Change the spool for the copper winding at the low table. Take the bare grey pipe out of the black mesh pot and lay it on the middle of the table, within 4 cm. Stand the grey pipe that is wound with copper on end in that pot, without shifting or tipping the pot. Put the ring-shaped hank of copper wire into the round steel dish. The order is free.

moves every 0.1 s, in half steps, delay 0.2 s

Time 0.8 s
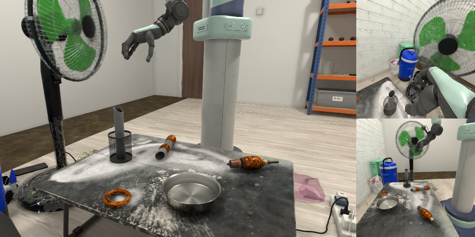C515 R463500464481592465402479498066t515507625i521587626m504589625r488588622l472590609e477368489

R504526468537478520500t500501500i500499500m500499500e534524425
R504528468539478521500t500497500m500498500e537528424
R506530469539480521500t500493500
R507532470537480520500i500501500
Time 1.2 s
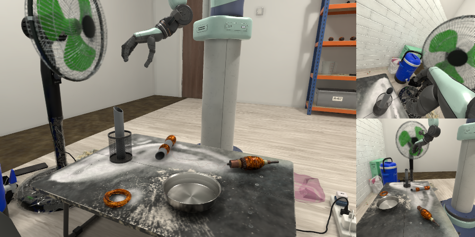C515 R464505459473595483407470479062t515510624i521586626m504588625r488588622l472590609e483372475

R506534469536478522500i500501500
R506536469536478522500
R506540469536478522500
R506542469537480520500e544552440
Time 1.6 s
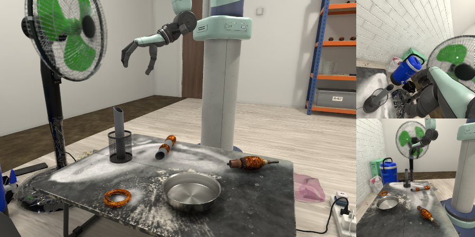C515 R465511454462592500415465460065t515507624i521587626m504587625r488588622l472590609e491379462

R507544470537480520500e544554444
R507546470537478520500e545558447
R507548470536478522500e549562447
R506550469536478522500e552564451
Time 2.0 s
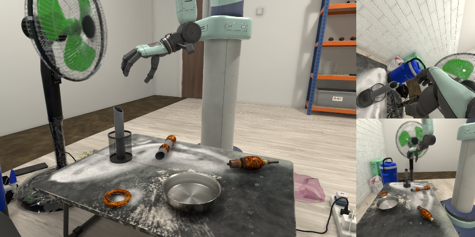C515 R465518450450585515426466442065t515507624i521587626m504587625r488588622l472590609e499388452

R506552469536478522500e552568455
R506554472537478520500
R506556472537478520500
R506558472537480520500
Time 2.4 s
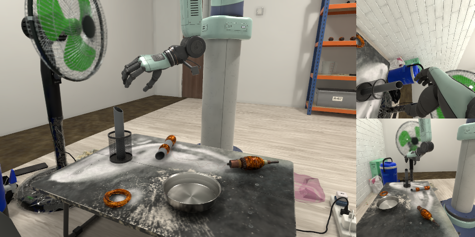C515 R466526445437574525438472426065t515507624i521587626m504587625r488588622l472590609e508400444

R506560472536480522500
R506562472536478522500
R505564473537478520500e544584485
R505564473535478519500e541582492
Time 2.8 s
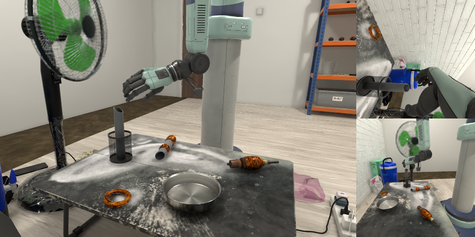C515 R466536440425558531451483414065t515507624i521587626m504587625r488588622l472590609e517414439

R506562476532480517500e536578497
R506552481526484514500
R503538486519488510500
R502524492
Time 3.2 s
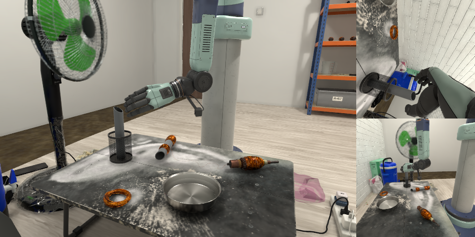C515 R467546436416543532463496407065t515507624i521587626m504587625r488588622l472590609e524427438

R502510496505496503500
hold
R500500500
hold
